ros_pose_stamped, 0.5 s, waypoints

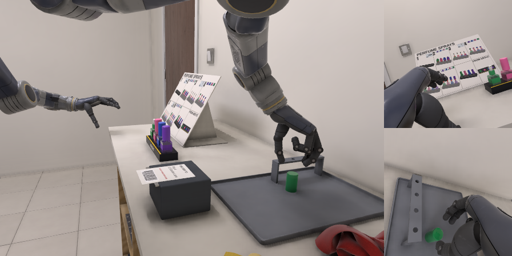R 392 -567 926, 0 0 -100, 22 -98 0, 40, tips 15 19 124, 23 74 125, 6 74 125, -10 40 66, -22 39 59. L 604 198 929, 16 -73 -66, -57 48 -66, 96, tips 15 12 123, 21 -106 124, 4 -106 125, -13 -107 122, -28 -104 102. Base. Camera -263 -584 1149, 89 39 -24, 41 -91 1
right_pose: {position: {x: 0.3923, y: -0.5672, z: 0.9264}, orientation: {x: 0.994, y: 0.111, z: 0.000, w: 0.001}}
right_gripper: {position: 0.0396}
right_thumb: {thumb_x: 0.0151, thumb_y: 0.0191, thumb_z: 0.1243}
right_index: {index_x: 0.0234, index_y: 0.0736, index_z: 0.1253}
right_middle: {middle_x: 0.0064, middle_y: 0.0737, middle_z: 0.1251}
right_ring: {ring_x: -0.0097, ring_y: 0.0401, ring_z: 0.0657}
right_little: {little_x: -0.0215, little_y: 0.0393, little_z: 0.0593}
left_pose: {position: {x: 0.6042, y: 0.1979, z: 0.9291}, orientation: {x: 0.308, y: -0.859, z: 0.406, w: 0.055}}
left_gripper: {position: 0.0960}
left_thumb: {thumb_x: 0.0151, thumb_y: 0.0120, thumb_z: 0.1231}
left_index: {index_x: 0.0211, index_y: -0.1057, index_z: 0.1242}
left_middle: {middle_x: 0.0040, middle_y: -0.1062, middle_z: 0.1253}
left_ring: {ring_x: -0.0125, ring_y: -0.1069, ring_z: 0.1215}
left_little: {little_x: -0.0281, little_y: -0.1044, little_z: 0.1022}
base: {forward: 0.0000, left: 0.0000, turn_left: 0.000}

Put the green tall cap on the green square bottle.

right_pose: {position: {x: 0.3907, y: -0.5673, z: 0.9062}, orientation: {x: 0.994, y: 0.111, z: 0.000, w: 0.001}}
right_gripper: {position: 0.0397}
right_thumb: {thumb_x: 0.0151, thumb_y: 0.0188, thumb_z: 0.1243}
right_index: {index_x: 0.0234, index_y: 0.0740, index_z: 0.1253}
right_middle: {middle_x: 0.0063, middle_y: 0.0739, middle_z: 0.1250}
right_ring: {ring_x: -0.0095, ring_y: 0.0400, ring_z: 0.0660}
right_little: {little_x: -0.0214, little_y: 0.0393, little_z: 0.0592}
base: {forward: 0.0000, left: 0.0001, turn_left: 0.000}
